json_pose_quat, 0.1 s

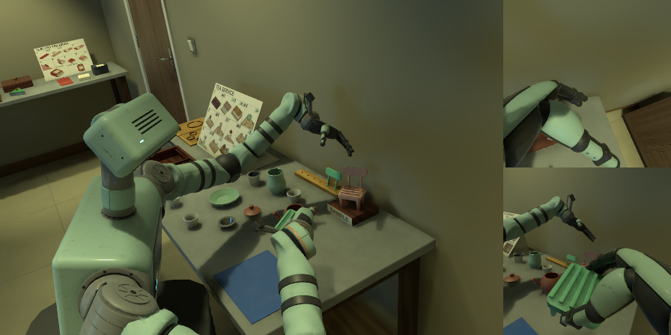R 436 88 196, -21 69 -70, 74 58 35, 65, tips 13 2 105, 17 78 105, 3 79 105. L 625 376 241, 0 -95 -33, -86 -16 48, 81, tips 13 11 103, 18 -88 105, 3 -90 105. Base. Camera 334 -787 802, 3 89 -45, 99 -10 -14
{"right": {"position": [0.436, 0.088, 0.196], "rotation": [0.248, -0.344, -0.854, -0.302], "gripper": 0.065, "thumb": [0.013, 0.002, 0.105], "index": [0.017, 0.078, 0.105], "middle": [0.003, 0.079, 0.105]}, "left": {"position": [0.625, 0.376, 0.241], "rotation": [0.504, 0.706, -0.407, 0.289], "gripper": 0.081, "thumb": [0.013, 0.011, 0.103], "index": [0.018, -0.088, 0.105], "middle": [0.003, -0.090, 0.105]}, "base": [0.000, 0.000, 0.000]}

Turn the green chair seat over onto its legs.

{"right": {"position": [0.414, 0.091, 0.162], "rotation": [0.239, -0.373, -0.867, -0.228], "gripper": 0.050, "thumb": [0.014, 0.024, 0.103], "index": [0.017, 0.063, 0.105], "middle": [0.004, 0.072, 0.105]}, "left": {"position": [0.633, 0.413, 0.216], "rotation": [0.443, 0.742, -0.429, 0.263], "thumb": [0.012, 0.011, 0.104], "index": [0.018, -0.089, 0.105], "middle": [0.004, -0.090, 0.105]}}
